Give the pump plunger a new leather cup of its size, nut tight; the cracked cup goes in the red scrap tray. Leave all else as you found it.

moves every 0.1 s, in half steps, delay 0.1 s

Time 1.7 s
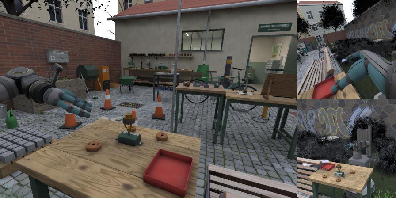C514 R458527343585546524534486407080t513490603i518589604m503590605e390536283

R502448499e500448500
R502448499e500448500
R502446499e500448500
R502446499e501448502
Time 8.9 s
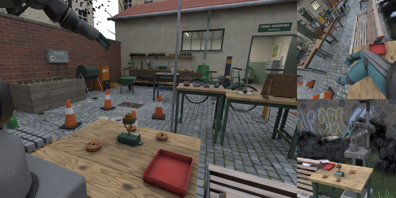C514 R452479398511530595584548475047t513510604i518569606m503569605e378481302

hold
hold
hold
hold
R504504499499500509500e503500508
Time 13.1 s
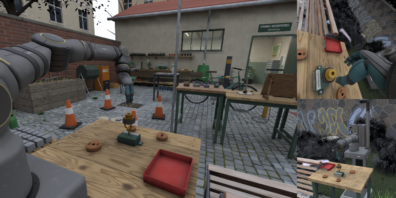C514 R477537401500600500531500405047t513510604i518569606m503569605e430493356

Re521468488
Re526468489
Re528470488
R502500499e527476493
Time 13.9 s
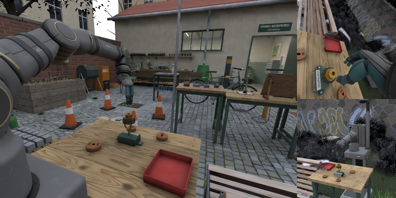C514 R477539401500600500527500404043t513512605i518567606m504568605e437486353

R504558499501570502500i500501500
R502560495501574502500m500501500
R501558496501562502500
R501550496500544500500
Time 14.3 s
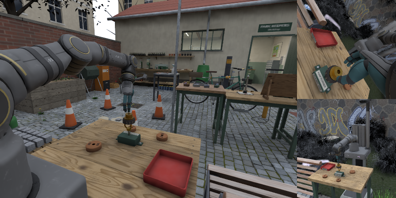C514 R477547401500600501492501400043t513512605i518568606m504567605e444494355

R499540498
R502528499500512500500
R501516502
hold
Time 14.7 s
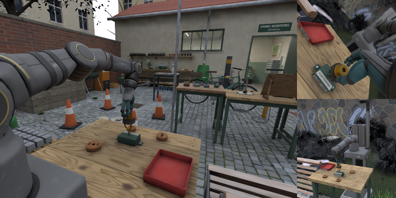C514 R477554400500600500477500403043t513511605i518568606m504568605e447498356

R502502499
hold
hold
hold
hold
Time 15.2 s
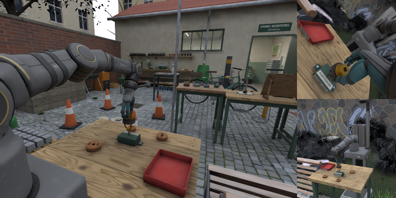C514 R477554400500600501477500403043t513511605i518568606m504568605e448499356

Rt500501500i500499500m500499500
R500498500500498500500t500507500i500493500m500493500
Rt500512500i500488500m500488500
Rt500512500i500488500m500488500
R502500499500498500500t500506499i500496499m500498499
R502500499500496500500t501513496i500493497m500499498
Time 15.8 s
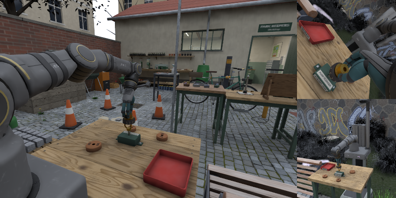C514 R477554401500600500478500403025t512519605i518558606m503557605e448499356

R503500501500492500500t502522492i499488495m500497497
R503498501500484500500t503524492i499486496m500495498
R503498501500470500500t503524492i499484495m500493498e474498505
R503498501500450500500
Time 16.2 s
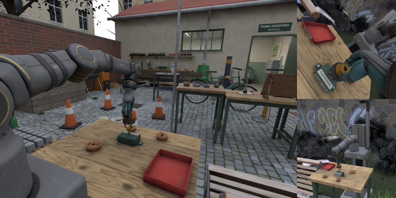C514 R477554401500600500483500401023t513522604i517558605m503557604e447500356

R501498502500418500500i500483495e410474502
R501496502502388499500
R501496502502366499500
R501498502500356500500
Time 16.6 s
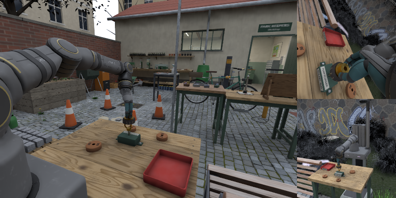C514 R477554401499600501527501404022t513523604i518559605m503557604e436496357

R503498501499350498500
R503498501499348498500
R503498501501348497500
R502498499501348497500
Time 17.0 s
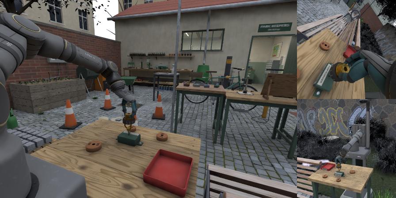C514 R477554401499600500588501452022t512522604i518558605m503557604e416484349

R502498499502350499500
R500498500502350499500
R500500500502360499500
R498502501502370499500
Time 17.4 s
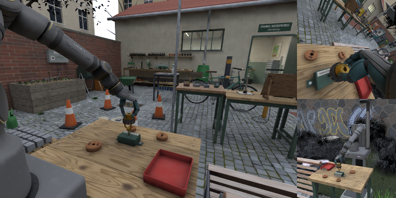C514 R477554401499600499595501531022t513521604i518557605m503556604e413469337

R496500501502388499500e624434444
R497498503504416499500
R499498503504440499500
R499498503502456499500
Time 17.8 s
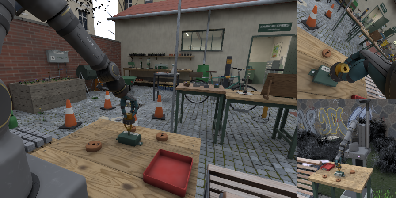C514 R477554401499600499563501578022t513521604i518557605m503556604e430457328

R499498503500462500500e514498497
R499498503500464500500e509500501
R499498503502464499500
R499498503502464499500
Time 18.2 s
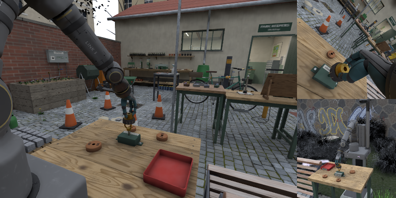C514 R477554401499600499546501589022t513522604i518557605m503556604e434456327

R499498503503464501500
R501498502503444501500e511510513
R501498502503410501500e507524538
R501498502502378499500e502548565
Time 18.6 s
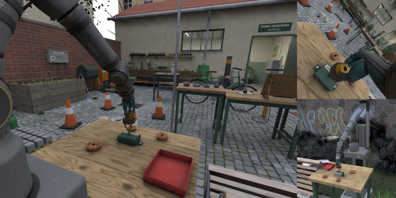C514 R477554401499600500524501597022t513522604i518557605m503556604e437456327

R501498502504360499500e503572588
R501496502504352499500e505596600
R501496502502350499500t501524492e510614602
R500498500502350499500e520628595
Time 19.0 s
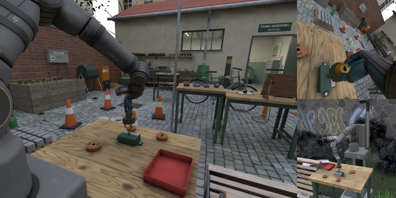C514 R477554401500600501452499588022t514521604i518557605m503555604e437465339

R499498498500350500500
R499498498500348500500
R501498497498350501500
R502498499498362501500e553592524
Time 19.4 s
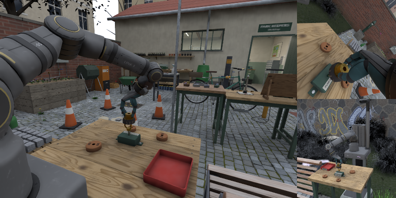C514 R477554401500600501403500525022t514521604i518557605m503555604e442484352

R501498497500380500500e535584522
R499500496500412500500
R499500496500448500500t499523492
hold
